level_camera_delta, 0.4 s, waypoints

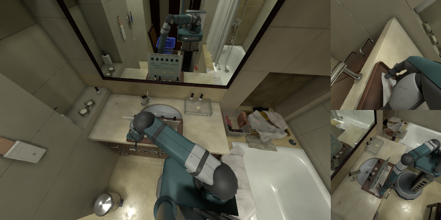R -277 953 358, 11 98 18, -94 4 34, 56, tips 15 -2 125, 19 94 126, 6 43 75. Base. Head 8 55. Camera 1754, 0 82 57, 100 0 0

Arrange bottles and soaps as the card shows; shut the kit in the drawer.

R501476500500500498501t500499500i495499500m500500499 B500500499 E500500
